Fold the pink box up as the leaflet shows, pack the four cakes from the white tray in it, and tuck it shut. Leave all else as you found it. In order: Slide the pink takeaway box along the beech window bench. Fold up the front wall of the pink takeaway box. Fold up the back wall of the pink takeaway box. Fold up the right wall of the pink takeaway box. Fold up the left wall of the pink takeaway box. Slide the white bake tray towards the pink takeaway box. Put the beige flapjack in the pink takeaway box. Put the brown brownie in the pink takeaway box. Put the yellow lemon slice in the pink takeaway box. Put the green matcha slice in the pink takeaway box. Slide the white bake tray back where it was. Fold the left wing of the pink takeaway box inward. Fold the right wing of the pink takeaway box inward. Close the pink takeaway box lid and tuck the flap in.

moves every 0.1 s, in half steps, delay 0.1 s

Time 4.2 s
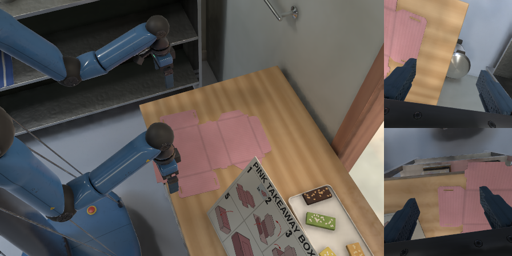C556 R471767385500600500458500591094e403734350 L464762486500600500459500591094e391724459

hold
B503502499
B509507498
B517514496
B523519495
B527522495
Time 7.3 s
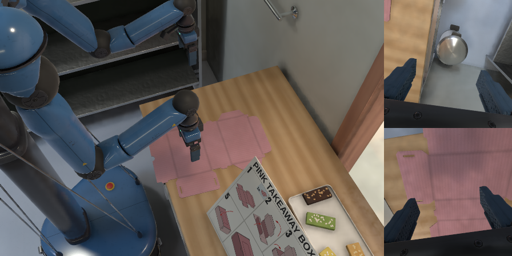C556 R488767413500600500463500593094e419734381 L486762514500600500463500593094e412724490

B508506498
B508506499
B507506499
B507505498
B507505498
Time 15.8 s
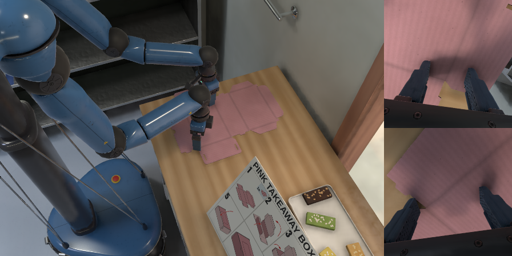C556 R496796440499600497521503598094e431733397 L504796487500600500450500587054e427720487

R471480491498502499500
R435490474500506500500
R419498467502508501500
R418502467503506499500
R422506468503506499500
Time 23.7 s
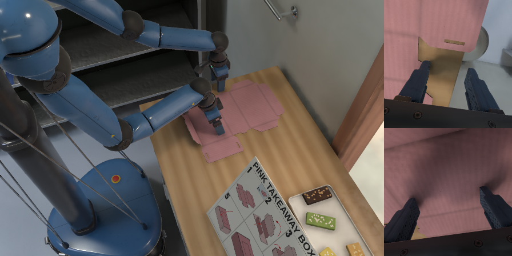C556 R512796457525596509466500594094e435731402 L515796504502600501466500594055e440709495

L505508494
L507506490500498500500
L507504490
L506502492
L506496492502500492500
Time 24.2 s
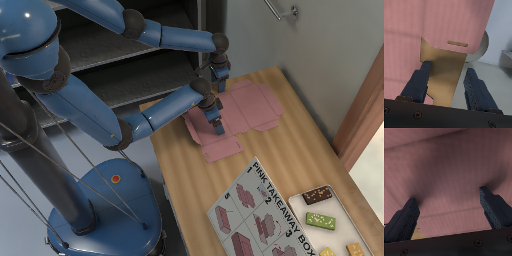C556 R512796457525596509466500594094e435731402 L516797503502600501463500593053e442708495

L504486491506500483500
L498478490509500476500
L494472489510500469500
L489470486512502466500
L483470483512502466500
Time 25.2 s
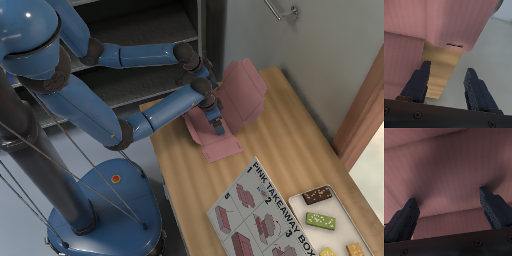C556 R512796456525596509466500594094e435731402 L509786500548586520462499593053e401731488

L473506481
L500508491
L527510504
L537514511495502511500
L533516515491504520500
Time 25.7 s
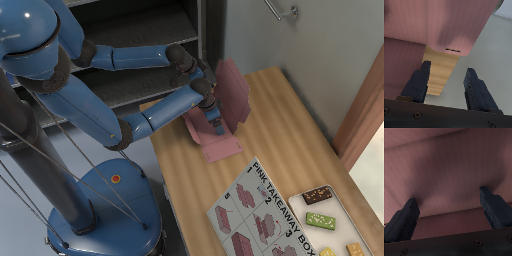C556 R512796456525596509466500594094e435731402 L506785499549585520463500593053e398732488

L521510516483510512500
L509500518476512495500
L505498513471514487500
L510498507471516487500
L516500503473514487500
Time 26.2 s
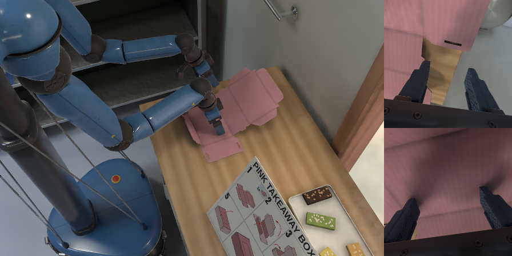C556 R512796456525596509466500594094e435731402 L511787503547588501471515594055e405730492

L518502499473514487500
L519502498471514487500
L517500497471514487500
L518500495473514487500
L518500495473514487500
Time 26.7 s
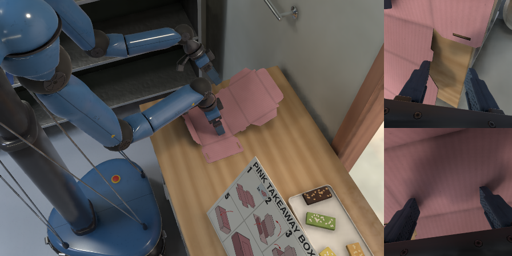C556 R512796456525596509466500594094e435731402 L515787503556578471487543589055e407729497

L519502493471514487500
L519500491471514487500
L519500491473514487500
L519500491473514487500
L518502491476512489500
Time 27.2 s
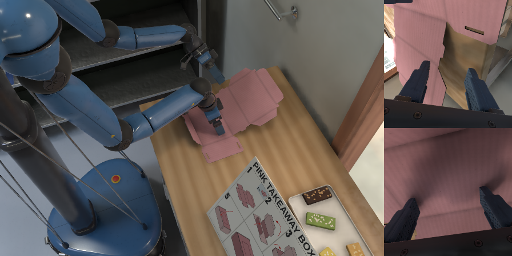C556 R512796456525596509466500594094e435731402 L520787501559559444506566575055e417724505

L514502489484508492500
L508502493493504497500
hold
L500502500500500500500
hold
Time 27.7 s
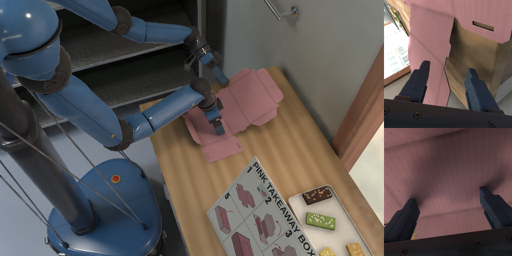C556 R512796456525596509466500594094e435731402 L523787499558547434515574566055e427716510

L503502497
L514502475
L522502453
L523502451
L517500464500502500500
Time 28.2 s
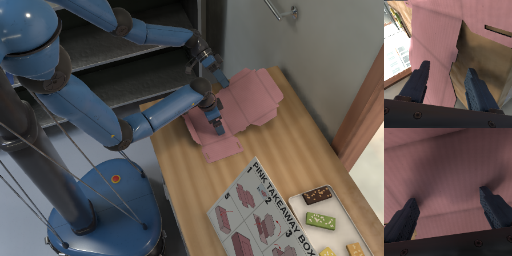C556 R512796456525596509466500594094e435731402 L525787493558547434515574566055e428716508

L503498479504510491500
L491498491511520481500
L486498498513524477500
L486496498513524477500
L485496495515524478500
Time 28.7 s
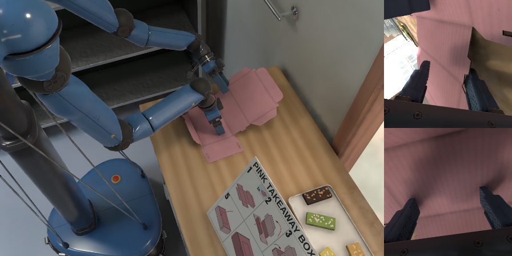C556 R512796456525596509466500594094e435731402 L525786488555545430531567567055e430715507

L485496495515524478500
L485496495513524477500
L486496498513524477500
L486496498513524477500
L484496497515524476500
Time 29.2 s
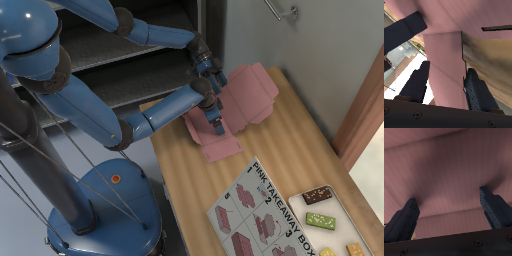C556 R512796456525596509466500594094e435731402 L520785486548543424560548565055e430715508

L485498495515524476500
L485498495513524477500
L485496495513524477500
L485496495515526478500
L485498495515526478500
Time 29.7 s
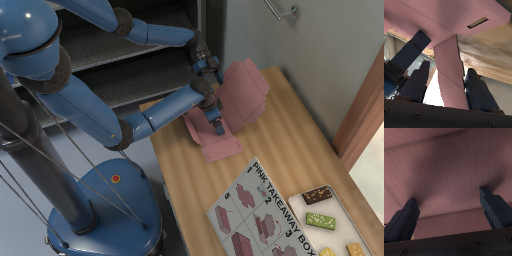C556 R512796456525596509466500594094e435731402 L515784486540544420581523553055e428716508

L486498496513524477500
L489498495511520481500
L491498496509514486500
L497498497503508493500
hold
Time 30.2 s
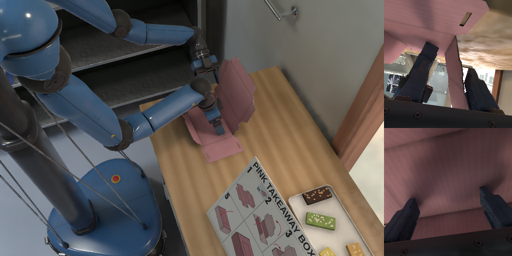C556 R512796456525596509466500594094e435731402 L511783485533547418593502538055e427718507

hold
L503500497500500500460
L503500499500500500460
L503500499500500500460
hold
hold
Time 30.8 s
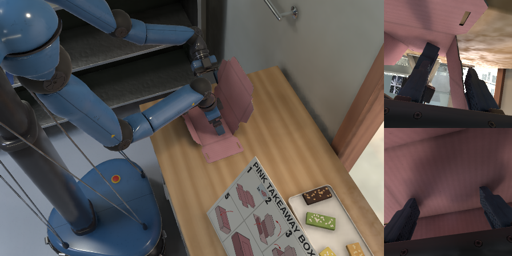C556 R512796456525596509466500594094e435731402 L511783485532547418593500536054e427717507

L501502498501500503460
hold
hold
hold
hold
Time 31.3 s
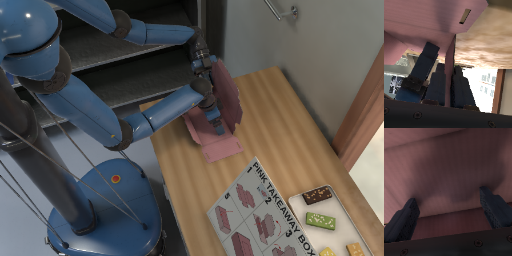C556 R512796456525596509466500594094e435731402 L511783485532547418593501536006e427717507

R497510497499498502500
R498486475498492504500
R501456445496482505500
R510452425493474506500
R516470413492468507500 L500502500501500498500
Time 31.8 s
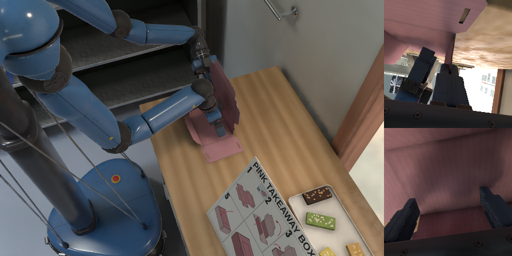C556 R512791451522597509460501592094e434732399 L511783485531547418593501536001e427718507

R520486410491466509500
R520492414491466509500
R519494421491466509500
R516498422490466508500
R513502424490466508500
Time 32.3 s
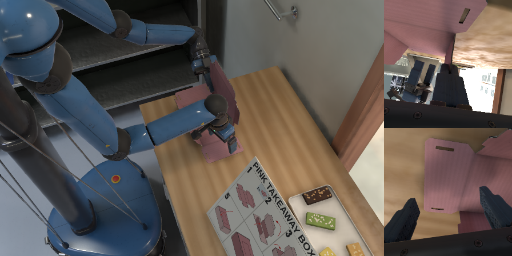C556 R517787427512599508433502574094e435732395 L511783485531547418593501536001e427718507

R511506428490466507500
R510516432490466507500
R508526435491466509500
R503536451492474507500
R498540471494484504500
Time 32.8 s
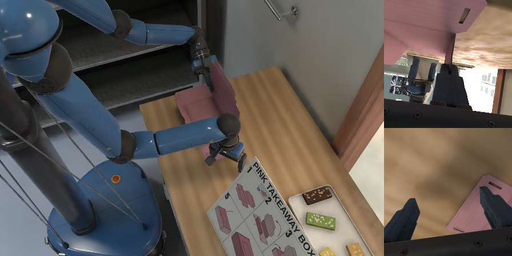C556 R520790408503600502412501548094e440731392 L511783485532547418593501536001e427718507

R499526488497492501500
hold
R500500500
hold
hold
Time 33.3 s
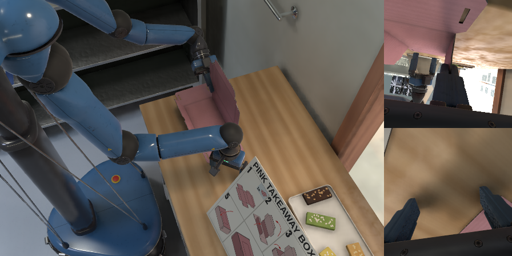C556 R520796404501600500409501541094e441731391 L511783485532547418593501536001e427718507

hold
hold
R498500499
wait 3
R500504504
R498508510500498500500
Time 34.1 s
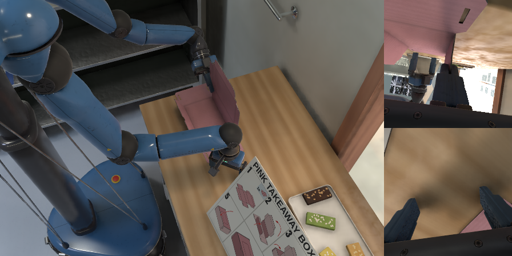C556 R519796404501600500409501541094e440731391 L511783485531547418593501536001e427718507

R494508513
R494504513
R496498509
R497496505
R500488504
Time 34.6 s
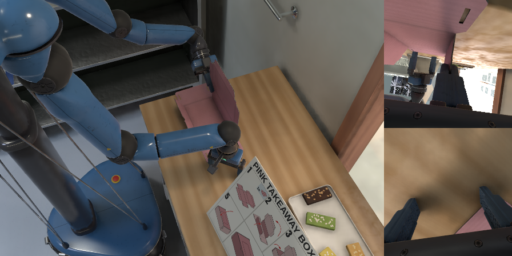C556 R518797406501600499408501540094e440731392 L511783485532547418593500536001e427717507

R499480506
R498470510
R496462514
R493460519
R489464519
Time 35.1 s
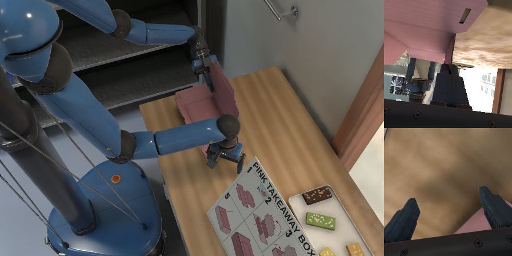C556 R518789408501600499408501540094e439732392 L511783485532547418593500536001e427717507

R481484498
R472508476
R453522483
R435528507
R433536540
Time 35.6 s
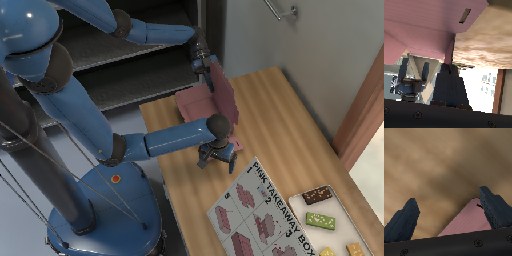C556 R509789407501600500408501540094e432733391 L511783485531547418593501536001e427717507

R443540562501500503500
R463526551
R482508534
R491482524
R494460523
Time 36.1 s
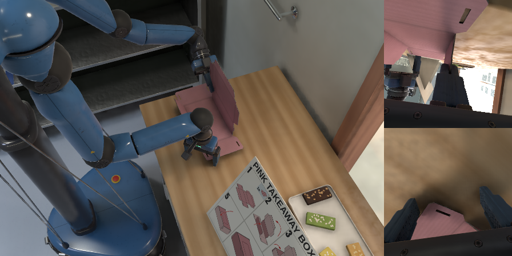C556 R498795418500600499409500541094e423734390 L511783485532547418593500536001e427717507

R496452531
R501456540
R509470546
R518484548
R521494541
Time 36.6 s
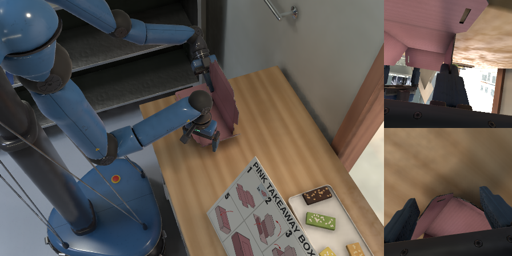C556 R498784428500600499409501541094e426734392 L511783485532547418593500536001e427717507

R520500533
R513502528
R504502524500500500500
R501500516500506500500
R502500510500512500500
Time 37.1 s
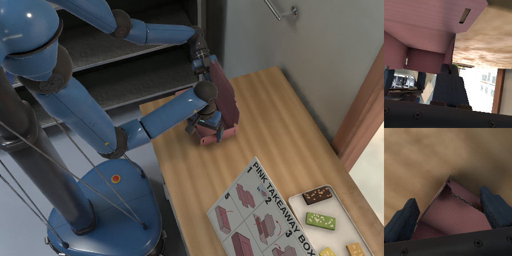C556 R501784436500600499409500541094e432733396 L511783485532547418593500536001e427718507

R501500512502514501500
R501500512502514501500
R500500509500512500500
R499498506
R498498508501500498500
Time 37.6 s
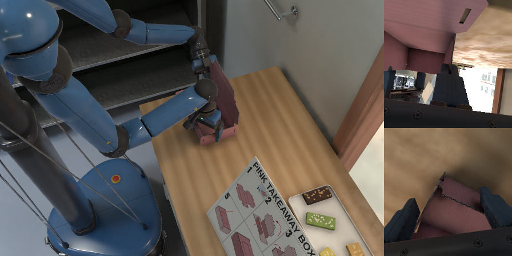C556 R501785438499600499414500552094e433732397 L511783485532547418593500536001e427717507

R498498508501494498500
R498500508501492498500
R497500505500494500500
R498500499502496501500
R500500496502496501500
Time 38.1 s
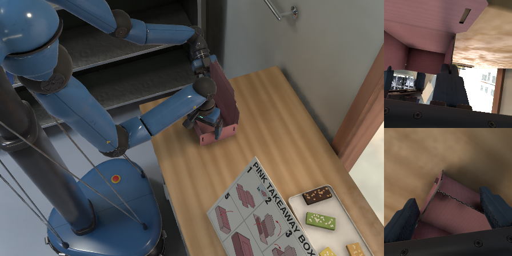C556 R501784439500600499412500547094e433732398 L511783485532547418593500536001e427717507

R500500496500496500500
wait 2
L499502497499500502523
hold
L499502497500500500500
hold
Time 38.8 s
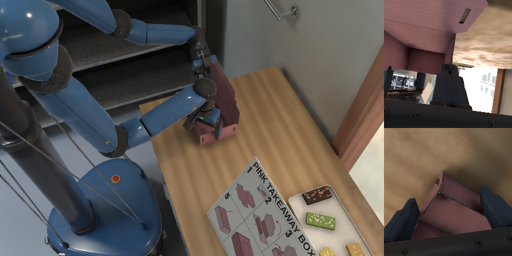C556 R501784439500600500411500546094e433732397 L511783485532547418593501536001e427717507

hold
hold
L497498505
L485486533506494507500
L470476559512488512500
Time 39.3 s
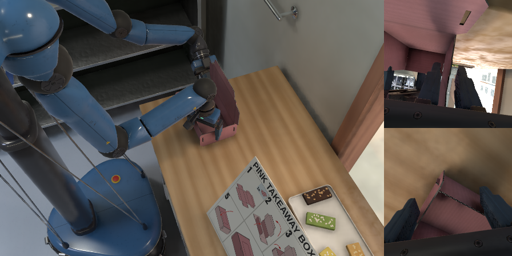C556 R501784438500600500411500546094e433733397 L511783486532548418593501537024e427718507

L468482556515484516500
L472494538518482519500
L475502526519482520500
L477506520519480520500
R503500499 L479508517521480521500
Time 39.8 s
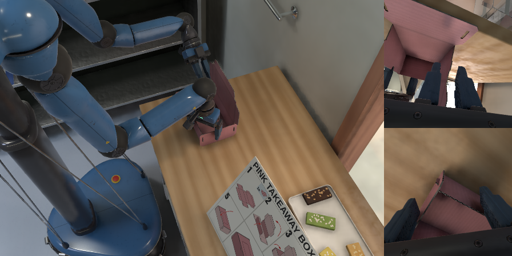C556 R500784439500600500411500546094e433732397 L503780498535566433585509552024e412726504

L477508516521480521500
L477510516519480520500
L475512515519480520500
L474512512519482520500
L476512513519482520500
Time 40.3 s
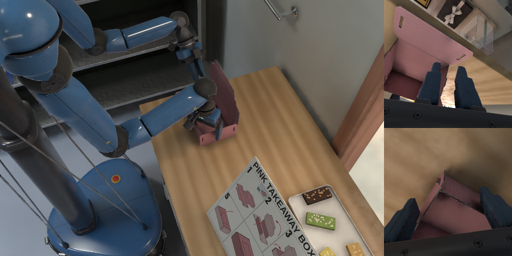C556 R501784439500600500411500546094e433732397 L496783502531583454571512570024e405730499

L476514513519480522500
L475514511519480522500
L475516511519480520500
L475516511521482521500
L477518511521482521500
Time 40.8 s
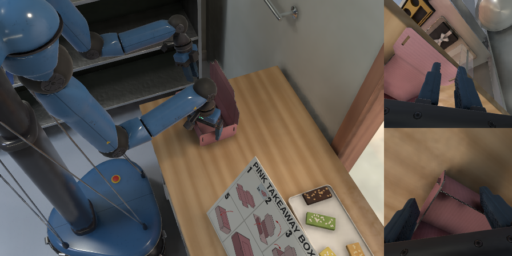C556 R501784439500600500411500546094e433732397 L489787506520595476553510584024e402731496

L480522510519480520500
L481526509519480520500
L483526508519482520500
L489524506517486517500
L494518504512490512500
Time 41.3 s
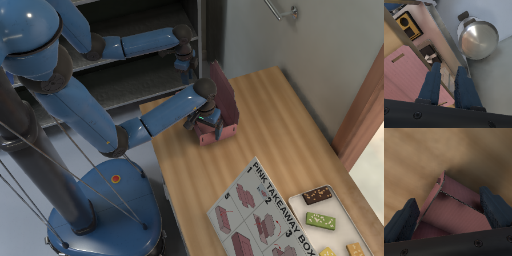C556 R501784439500600500411500546094e433732397 L484794508504600496536502593024e404731494

L497510501506494505500
hold
hold
hold
hold
hold
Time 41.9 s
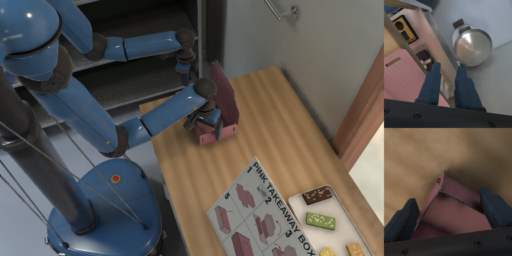C556 R501784439500600500411500546094e433732397 L484796508500600500533500594024e405730493

L498498499
hold
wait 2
L500506496499500502500
L502512492
L503508488
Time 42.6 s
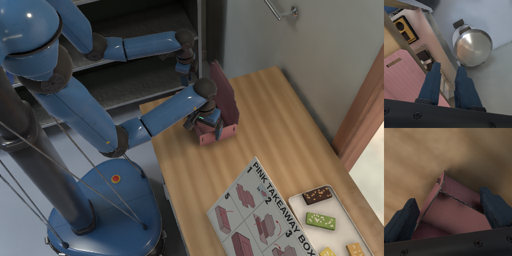C556 R501784439500600500411500546094e433732397 L483796508500600500533500594024e405730493

L503502488
L503498493
L502494496
L500486496
L500480496
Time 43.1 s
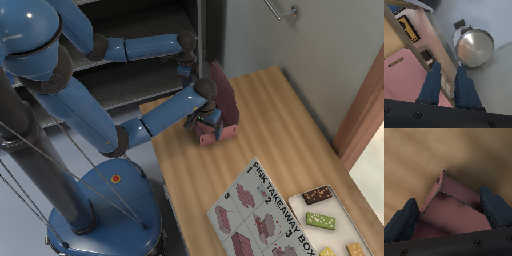C556 R501784438500600500411500546094e433732397 L484797506499600500533500594024e406730493

L503470493498500499500
L505462489
L507460481
L507464481
L499488502
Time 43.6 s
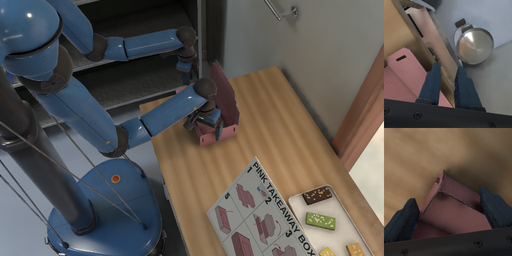C556 R501784438500600500411500546094e433732397 L485788504499600500533500594024e406730492

L490514526
L487534527
L492542516
L498536504
L503522493
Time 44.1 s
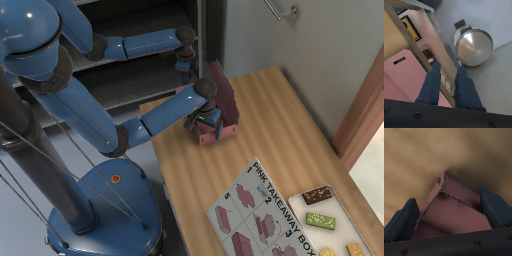C556 R501784439500600500411500546094e433732397 L484793507499600499533501594024e405730493

L504510486
L505498485
L506474483
L510452478
L513446466
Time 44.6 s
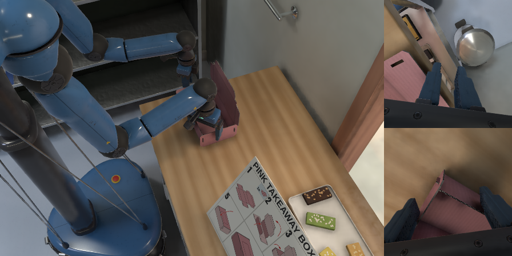C556 R501784438500600500411500546094e433732397 L485794505499600500533500594023e406730492

L518448457
L520460448
L521472446
L517486455
L512498468
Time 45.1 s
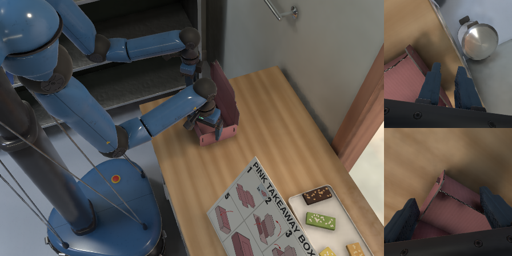C556 R501784438500600500411500546094e433732397 L489782493500600500533500594024e410729489

L508500484
L503500495
hold
hold
R490500526 L494500523
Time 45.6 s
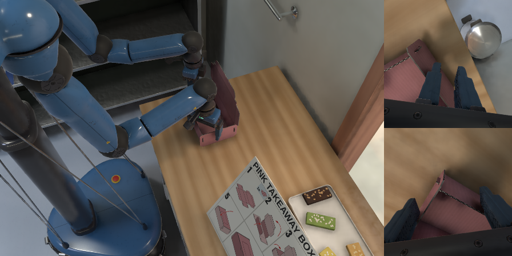C556 R501784438500600500411500546094e433732397 L491782489499600500533500594024e411728488

R483500552 L485500546
R482500558 L483500552
R485500551 L486500544
R491500529 L493500525
hold
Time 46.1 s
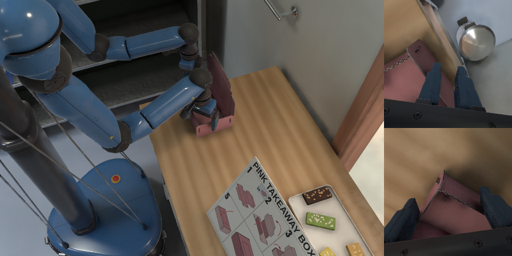C556 R498784449500600499411501546094e434732401 L488782500499600500533501594024e409729491

R499500502
hold
hold
hold
R484494473502498501460 L490496526
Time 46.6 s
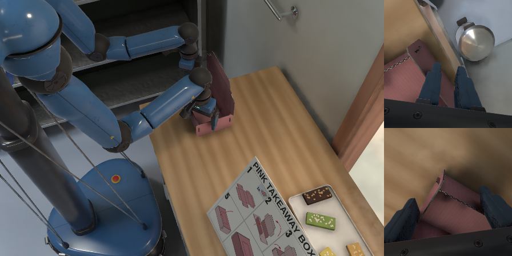C556 R498784449500600499411500546094e434732401 L488782500499600500533500594024e409729491

R476486443502498501460 L485488552499500497500
R495462434498504499460 L499462559498502490500
R525438441497508497500 L519434553495506482500
R552440445497512497460 L530420549494508480500
R570454444495514496460 L534418546496508480500
